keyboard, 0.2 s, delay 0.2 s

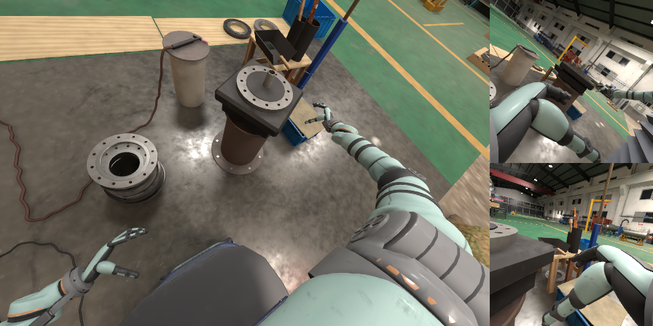R 453 517 538, -48 72 50, 38 -34 86, 81, tips 13 -11 103, 19 90 104, 3 90 105. L -152 537 -36, 100 6 5, 5 4 -100, 81, tips 13 10 103, 18 -89 104, 3 -89 105. Camera 1084, 22 88 42, 97 -24 0

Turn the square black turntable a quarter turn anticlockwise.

R> d2 r15 s12
